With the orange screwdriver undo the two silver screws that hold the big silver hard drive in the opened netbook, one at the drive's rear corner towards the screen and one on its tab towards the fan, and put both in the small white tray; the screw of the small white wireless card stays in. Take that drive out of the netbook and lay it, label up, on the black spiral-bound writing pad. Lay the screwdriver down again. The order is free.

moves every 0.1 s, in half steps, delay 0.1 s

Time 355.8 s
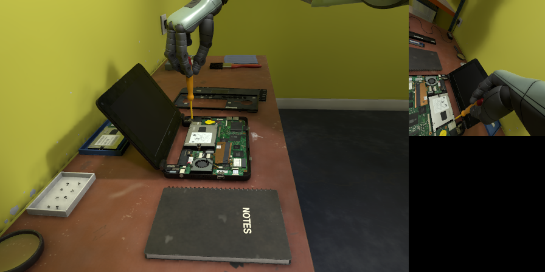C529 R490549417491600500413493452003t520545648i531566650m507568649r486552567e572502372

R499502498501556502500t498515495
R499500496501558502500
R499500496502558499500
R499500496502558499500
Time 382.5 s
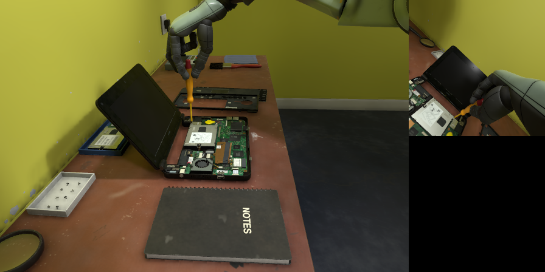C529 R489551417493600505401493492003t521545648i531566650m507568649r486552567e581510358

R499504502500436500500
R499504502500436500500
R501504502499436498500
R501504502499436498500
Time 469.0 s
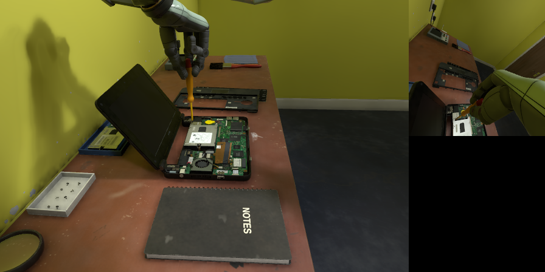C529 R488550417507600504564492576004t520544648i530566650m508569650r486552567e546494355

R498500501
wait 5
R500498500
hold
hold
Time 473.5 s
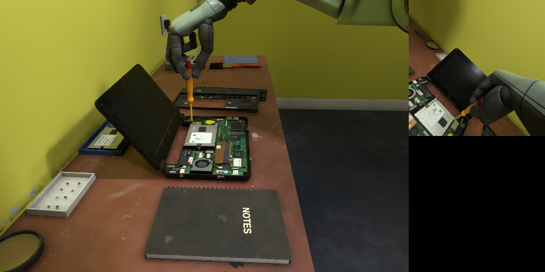C529 R489551416492600503401492486004t521545648i531566650m508569649r486552567e580510359

R503502503498440499500
R503502503498438499500
R501504504498438499500
R501504504499440498500
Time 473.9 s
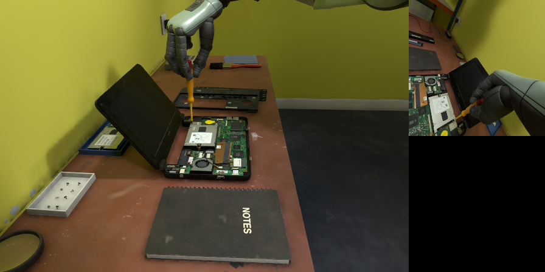C529 R490551417491600499418492444004t521545648i531566650m508569649r486552567e572503371

R501504504499440498500
R501502504499440498500
R499502502499450498500
R499502502499462498500
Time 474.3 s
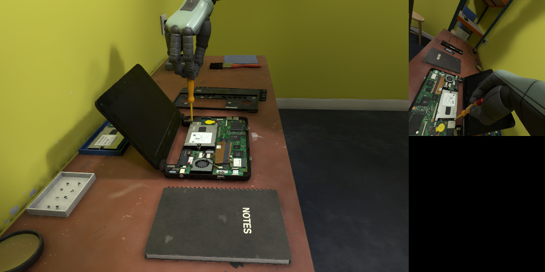C529 R490551418493600495450492414004t521545648i531566650m508569649r486552567e562490383

R501502502499476498500
R502502499500490500500
R502502499500498500500t500513496i498492497m500493498
Rt500515495i498491497
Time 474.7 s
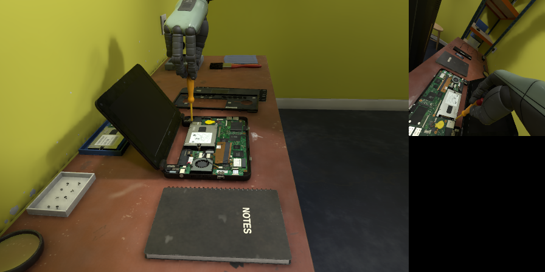C529 R490551418493600494463492407004t521545648i531566650m508569649r486552567e556483388

Rt500516494i497490496m500491496
R500500500
R500494500m500492496
R501492502500504500500
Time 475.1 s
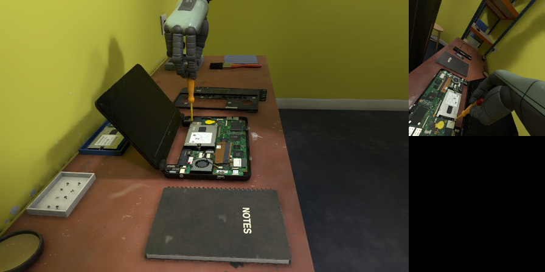C529 R490550418494600494463492407004t520545648i531566650m508569650r486552567e556483388

R500492500500510500500t500511497i498493498m500495498
R500494500500522500500
R499494498500532500500
R501496498500544500500t501512496i498493497m500493497
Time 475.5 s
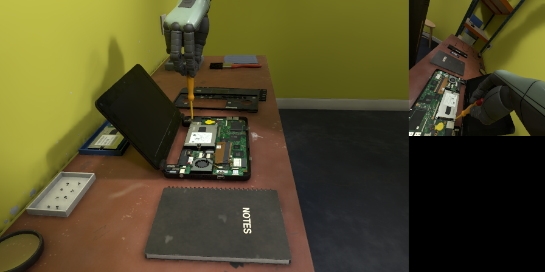C529 R490549418493600495452492412005t520544648i531566650m508569650r486552567e558486386

R501500498500552500500t501514495i498492496
R501500496500558500500t501516494i498491496m499491496
R501500496498558501500t501517494
R501502498498558501500t501516494
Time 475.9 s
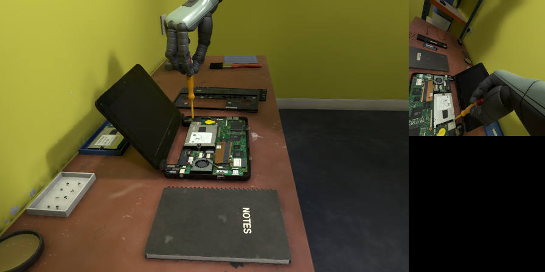C529 R490548417492600498421493439004t520545648i531566650m508569650r486552567e568498377

R499502498500558500500i498490496
R499500498501558502500
R499500496501558502500
R499500496500558500500
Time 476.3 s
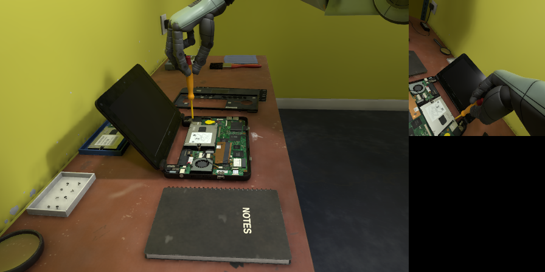C529 R490548417491600500403492479003t520545648i531566650m507569650r486552567e577507365

R499500496502558499500
R499500496502558499500
R497502497502558499500
R497502497502558499500
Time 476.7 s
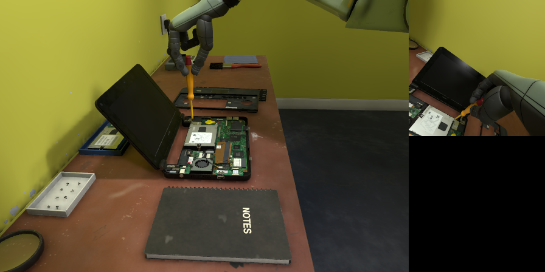C529 R490548417493600504403492523003t520545648i531566649m507569650r486552567e583512354

R497500497502558499500
R497500497502558499500
R498502499502558499500
R496502499502558499500
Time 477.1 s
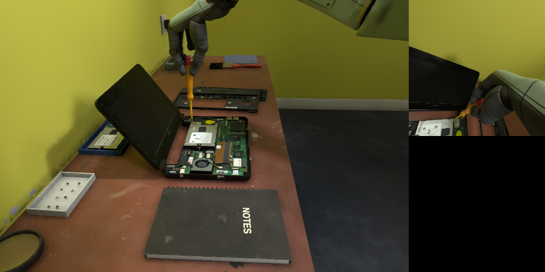C529 R489548416495600506423492563003t520545648i531566649m507569650r486552567e585514347

R496500499502558499500
R496500499499558498500
R496500499499558498500
R496502499501558498500
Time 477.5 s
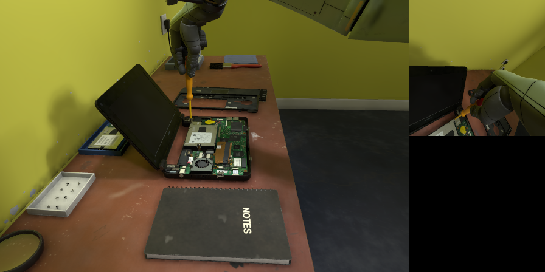C529 R489548416498600508458492590003t520545648i531566649m507569650r486552567e581513344

R496500501501558498500
R496500501499560498500
R496500501499560498500
R496500501499558498500
